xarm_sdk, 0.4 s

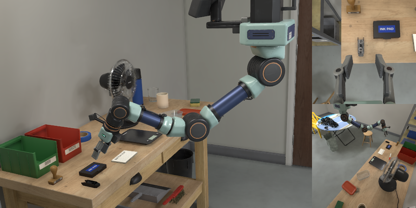R 574 361 971, 51 1 -86, 2 -100 0, 50. Base. Camera -328 1492 1574, 47 -84 -28, -88 -47 -6
arm.set_servo_cartesian([574.0, 361.0, 970.8, 179.9, -30.9, 1.2])
arm.set_gripper_position(446)
base.move(0.0, 0.0, 0.0)

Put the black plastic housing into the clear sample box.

arm.set_servo_cartesian([574.0, 361.0, 933.9, 179.9, -31.0, 1.1])
base.move(-0.2, 0.0, 0.0)
